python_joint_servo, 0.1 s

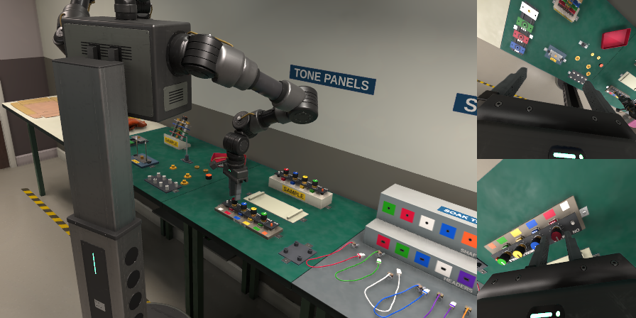R joints 60 39 -114 119 -61 -41 16, 291 -256 77, 0 0 -100, 53 85 0, 32. L joints 131 35 -133 83 -78 35 130, 564 386 521, 0 0 -100, 0 -100 0, 110. Torso joints 931. Base. Camera -901 -885 778, 82 43 -38, 47 -88 3
right.servo_j([1.053, 0.682, -1.996, 2.084, -1.066, -0.708, 0.288])
right.gripper.move(0.032)
left.servo_j([2.295, 0.604, -2.321, 1.455, -1.361, 0.605, 2.262])
left.gripper.move(0.110)
torso.move(0.931)
base.move(0.000, 0.000, 0.000)

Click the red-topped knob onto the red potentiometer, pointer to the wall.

right.servo_j([1.070, 0.677, -2.014, 2.092, -1.062, -0.703, 0.302])
